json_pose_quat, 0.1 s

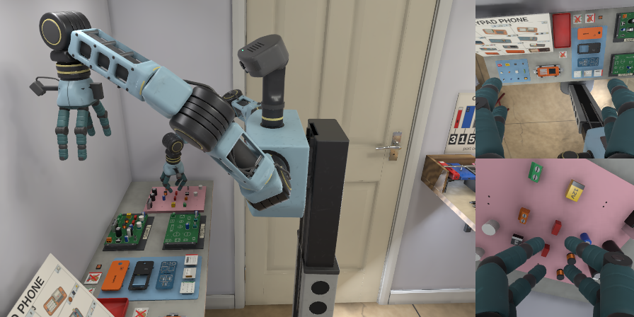R 448 -385 59, 9 -17 -98, 89 46 0, 21, tips 18 -19 131, 19 19 131, -19 18 131, -19 -18 131. L 454 296 534, 0 0 -100, 0 -100 0, 112, tips 19 66 131, 19 -66 131, -19 -66 131, -19 66 131. Base. Camera 103 998 813, 4 -91 -41, -100 -5 0
{"right": {"position": [0.448, -0.385, 0.059], "rotation": [0.083, 0.516, 0.851, -0.047], "gripper": 0.021, "thumb": [0.018, -0.019, 0.131], "index": [0.019, 0.019, 0.131], "middle": [-0.019, 0.018, 0.131], "ring": [-0.019, -0.018, 0.131]}, "left": {"position": [0.454, 0.296, 0.534], "rotation": [0.001, 1.000, 0.000, 0.000], "gripper": 0.112, "thumb": [0.019, 0.066, 0.131], "index": [0.019, -0.066, 0.131], "middle": [-0.019, -0.066, 0.131], "ring": [-0.019, 0.066, 0.131]}, "base": [0.000, 0.000, 0.000]}

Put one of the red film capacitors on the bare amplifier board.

{"right": {"position": [0.448, -0.431, 0.034], "rotation": [0.076, 0.664, 0.741, -0.065], "gripper": 0.020, "thumb": [0.019, -0.018, 0.131], "index": [0.019, 0.018, 0.131], "ring": [-0.019, -0.017, 0.131]}}
